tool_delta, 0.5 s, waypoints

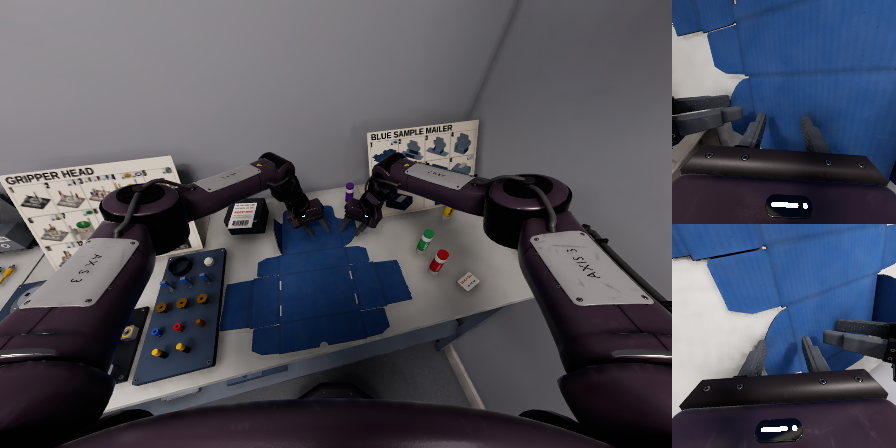R 46 595 489, -41 91 0, -91 -41 0, 50. L -57 597 490, 42 91 0, -91 42 -1, 50. Base. Head 0 49. Camera 625, 0 75 66, 100 0 0

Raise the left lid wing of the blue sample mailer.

R500514468501500500499 L510480432483500500510 B500500500 E500500
